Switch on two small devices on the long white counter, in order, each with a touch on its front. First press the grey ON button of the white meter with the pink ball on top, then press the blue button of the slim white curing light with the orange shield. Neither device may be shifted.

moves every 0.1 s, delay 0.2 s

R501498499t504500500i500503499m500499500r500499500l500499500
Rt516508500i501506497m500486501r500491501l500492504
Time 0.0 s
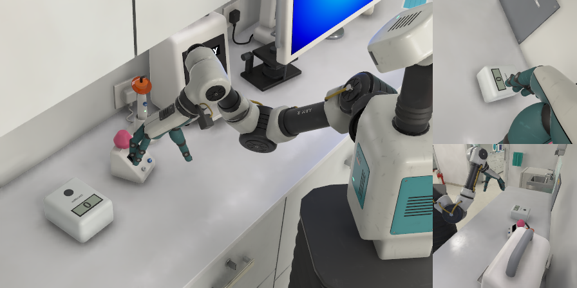C541 R480772550500600500401500489096t515488623i521606624m504606625r487607622l472604602e538782591

Rt516517502i502506497r499486503l497488506
Rt512530503i503506498m499488502r496486502l497488505
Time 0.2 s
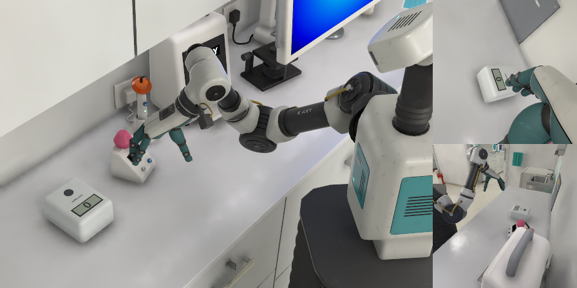C541 R480772550500600500401500489096t518488623i521607624m504605625r487606622l472603603e538782591

Rt506531501m499486500r496486501l497488504
Rt505534496i501506498m500486499r498486500l498487503
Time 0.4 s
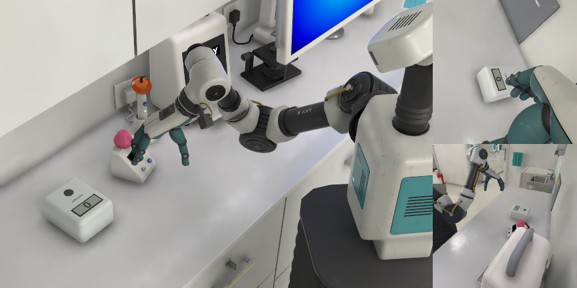C541 R480772550500600500401500489087t530500625i522608623m504594626r487596624l470595607e538782592

Rt505533491i500505497m501486498r501486500l499487502
Rt504531487i500505497m501487497r502487499l499487502
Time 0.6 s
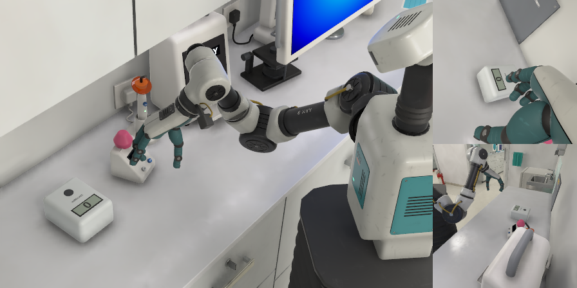C541 R480772550500600500401500489064t533521626i524613621m503586627r484587624l468587609e538782592

Rt502529484i500505497m501487497r502487498l501488501
Rt500526481m501487496r502487497l503488500
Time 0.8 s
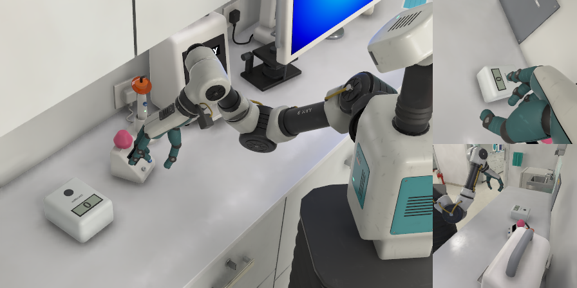C541 R480772550500600500401500489039t537542620i524614621m504577625r484578624l468578611e538782592

Rt498523479i501506497m500488495r501487496l504489499
Rt497519480m500488495r501488496l505489498
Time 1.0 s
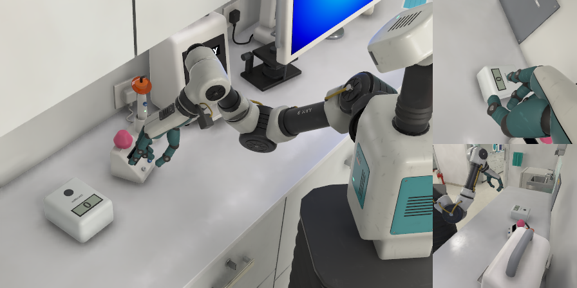C541 R480772550500600500401500489017t538560610i524615620m504568623r486570623l468571612e538782592

Ri501505497m500489494r502488495l505489498
Rt501505492i500505496m500489493r502489494l504490497
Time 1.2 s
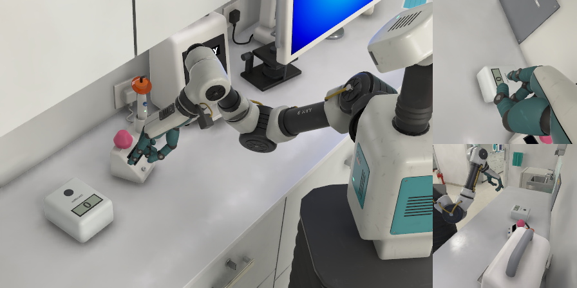C541 R480772550500600500401500489000t537575597i524618619m505561620r486561620l471563611e538782592

Rt504501497i500505497m500490493r502489494l504490496
Rt503500498m501490492r501489493l503490496
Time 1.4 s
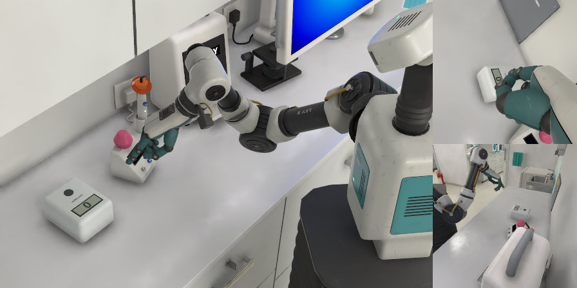C541 R480772550500600500401500489000t536583588i525620618m505553616r488554617l474556610e538782592

R502498498t504500498i501505497m501491492r501490493l504490496
R502497497t503501497i501505496m501492491r501491492l506491495
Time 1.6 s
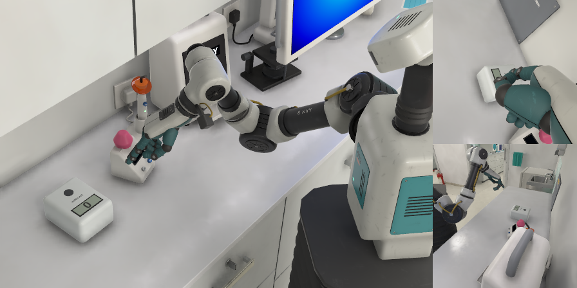C541 R480772550500600500401500489000t540583586i524622616m504547611r489547613l476550607e538782592

Ri501505496m500492491r501491492l507491495
Rt503500498i500505496m500493491r501492491l507492494
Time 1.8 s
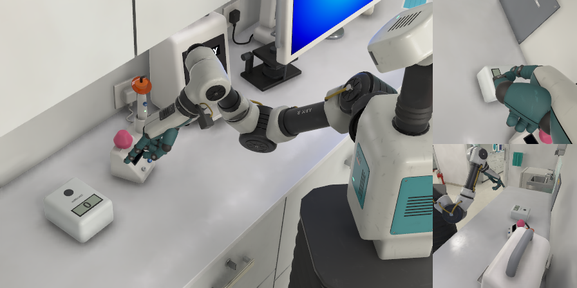C541 R480772550500600500401500489000t541583585i525625614m505541606r490540608l475545606e538782591

Rt503500497m500493490r501492491l507492494
Rt504501498i500505496m500494490r501493491l508493494
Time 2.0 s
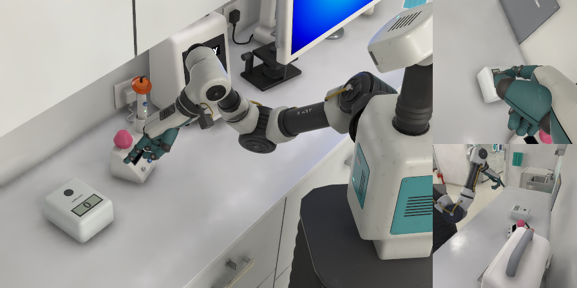C541 R480771550500600500401500489000t543584583i525626614m506536600r490534603l474541603e538782591

Ri501505496m500495490r501494490l508498496
R503501503501501499500t496499504m500497492r501494490l506498496
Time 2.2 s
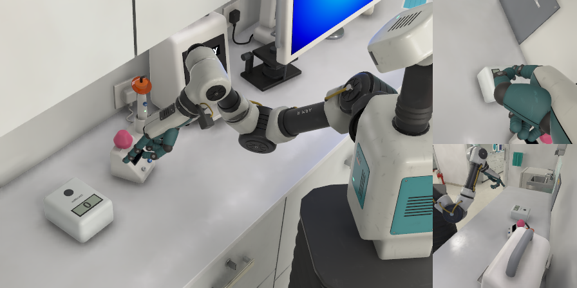C541 R480771550500600500401500489000t545585581i525628612m506531594r491529597l479534598e538782591

R505504507502502498500t497499503i501505496m500499494r501496492l504499497
R508509514503503497500t497499502i500505496m500500495r500498493l505500497
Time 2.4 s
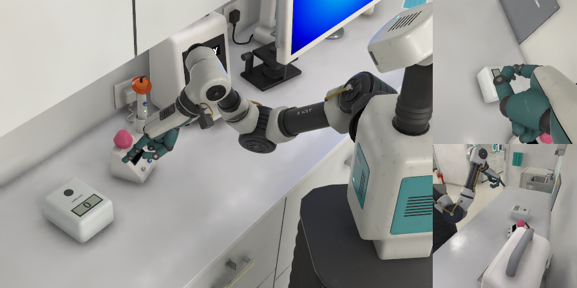C541 R480771550500600500401500489000t547585581i525630611m506528587r491526590l481532596e538782591

R510514521504504495500t497499502i500505496m500501496l505500497
R513519529505505493500i500504496m500501496r500500496l505500497
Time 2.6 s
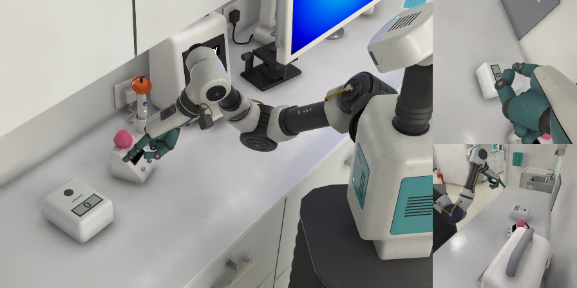C541 R481773552502600502400502490000t543584584i526632609m506528583r492523585l482531595e539782592

R515524534505506492500t497500501i500504495m500501496r500501496l505500497
R516526537506507491500t497500501i500504495m500502496r500501496l505500497
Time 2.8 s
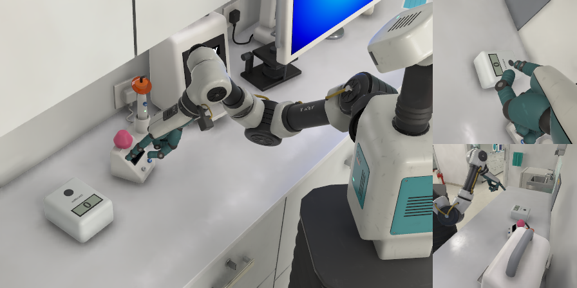C541 R483777557506600505400507494000t542584585i526635606m506528581r492523582l482530593e542782597

R517526538507508490500i501506494m500502497r500501496l505500497
R517526538506508490500i501505495m500502497r500501496l505500497
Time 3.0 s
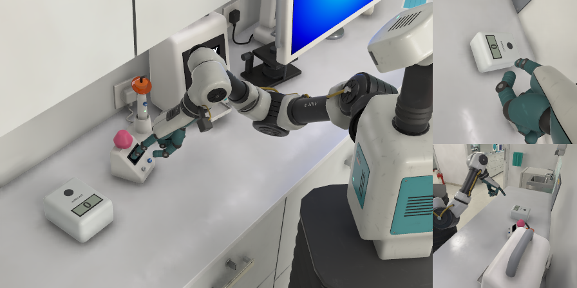C541 R486782565512599508401512499000t540583585i526637603m506529578r492524580l482530592e547780604

R516527537506508490500i501503496m500502496r500501496l504500497
R514526534505508491500i500503496r499501496l504500497
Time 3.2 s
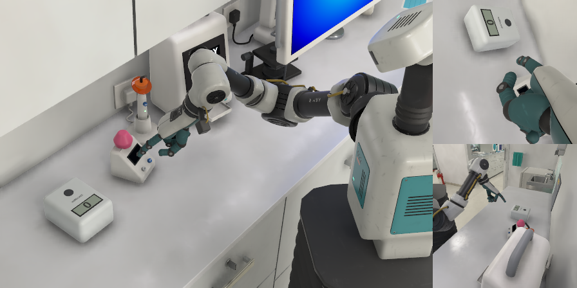C541 R490788574520597512402520505000t538584586i526642599m506531576r492525577l483530591e553777610

R511526530504507492500m500502497r499501496l504500497
R507524524502506494500m500502497r499501496l504500497
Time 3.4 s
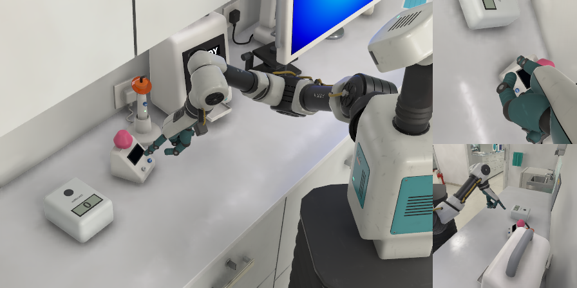C541 R493794582528595515404526512000t538583586i527642600m506532573r492526575l483529590e558774616

R504522517501504496500i501503496m500502497r500501496l504500497
R501516510500503498500m500502497r500502496l504500496
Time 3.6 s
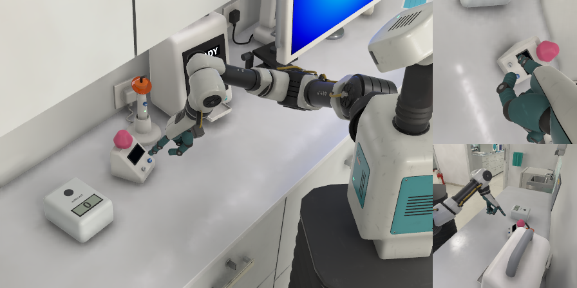C541 R495799588534593515406531517000t538583586i527644597m506533571r492527573l484529588e562772619

R499511505m500503497r500502496
R499505501r499502497l504500496
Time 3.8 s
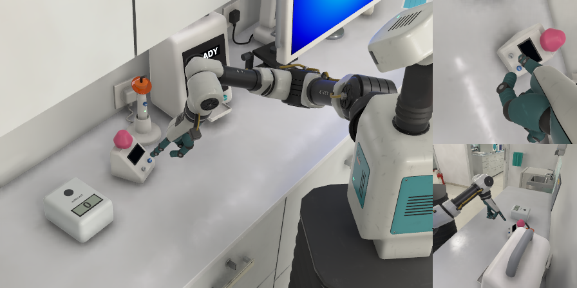C541 R496804591536592514408533520000t538583586i527645596m506534569r492528570l484529587e565771621

R500501499m500503497r499502497l503500496
Rm500503497r499502497
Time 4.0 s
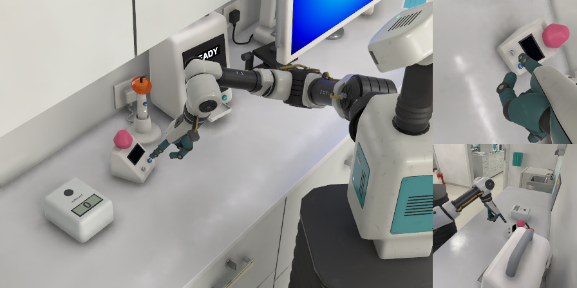C541 R495806593537592514408534521000t538583586i527645595m506536567r492529568l484528585e566772621

Rr500502497l503500496
Rr500502497l503500496
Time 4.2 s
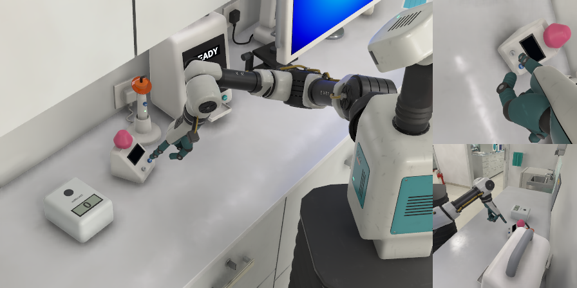C541 R495807592537592514408534521000t538583586i527645595m506538566r491531566l484528583e566772621

R499501499r500502497
R496506500r499502497l502500496
R494511501r499503497
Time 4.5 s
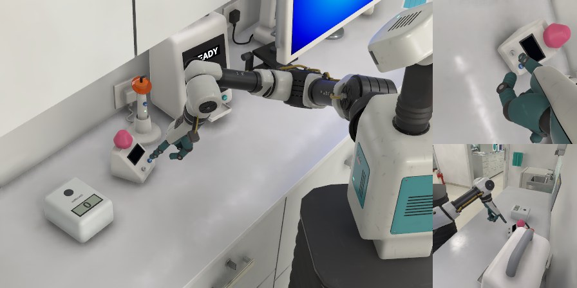C541 R495807592537592514408533521000t538583586i527645595m506540564r491533563l484528581e566772621

R492514501r499503498l502500497
R492515501r499503498l501500497
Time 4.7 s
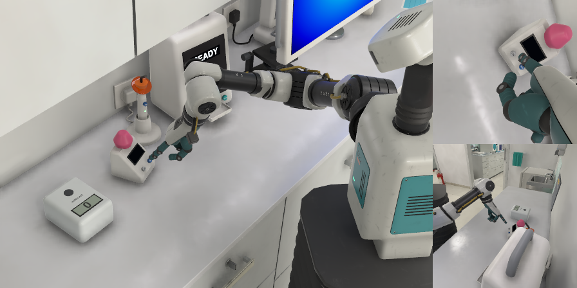C541 R495808593537592514408534520000t538583586i527645595m506540564r491534562l485528579e566773620

R493514502500500501500l501500497
R495512502l501500497
